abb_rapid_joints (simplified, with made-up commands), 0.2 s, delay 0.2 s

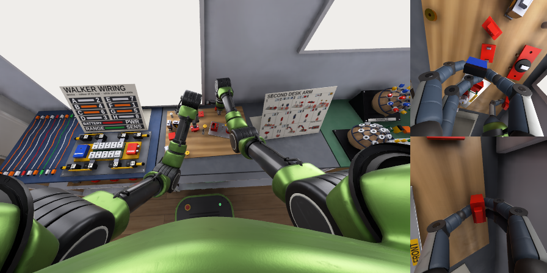R joints -7 41 55 2 -108 8, 736 -149 780, 46 0 -89, 89 -3 46, 15, tips 0 -17 144, 12 15 146, -12 16 146. L joints -25 22 99 -17 -89 -149, 583 15 858, -6 -6 -100, 98 16 -7, 15, tips 0 18 143, 12 -30 146, -12 2 144. Torso joints 534. Base. Camera 101 -6 1522, 49 -4 -87, -8 -100 0
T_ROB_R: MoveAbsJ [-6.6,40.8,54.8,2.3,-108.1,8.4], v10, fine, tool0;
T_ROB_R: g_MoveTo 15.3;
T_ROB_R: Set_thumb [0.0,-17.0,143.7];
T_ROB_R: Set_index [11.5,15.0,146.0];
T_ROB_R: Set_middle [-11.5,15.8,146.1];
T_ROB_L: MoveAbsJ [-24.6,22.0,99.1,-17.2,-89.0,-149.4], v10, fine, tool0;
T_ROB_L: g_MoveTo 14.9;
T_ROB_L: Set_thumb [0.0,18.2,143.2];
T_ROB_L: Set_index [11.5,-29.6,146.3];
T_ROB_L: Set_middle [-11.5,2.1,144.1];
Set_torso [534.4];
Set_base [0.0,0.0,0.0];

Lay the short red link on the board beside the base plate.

T_ROB_R: MoveAbsJ [-0.5,36.2,62.7,-18.1,-109.4,-42.5], v500, fine, tool0;
T_ROB_R: g_MoveTo 0.4;
T_ROB_R: Set_thumb [0.0,12.0,128.7];
T_ROB_R: Set_index [11.5,-10.9,133.1];
T_ROB_R: Set_middle [-11.5,-9.1,134.1];
T_ROB_L: MoveAbsJ [-32.5,27.3,86.4,-11.6,-76.1,-156.7], v300, fine, tool0;
T_ROB_L: g_MoveTo 0.0;
T_ROB_L: Set_thumb [0.0,-6.8,131.2];
T_ROB_L: Set_index [11.5,10.4,126.8];
T_ROB_L: Set_middle [-11.5,-0.3,145.5];
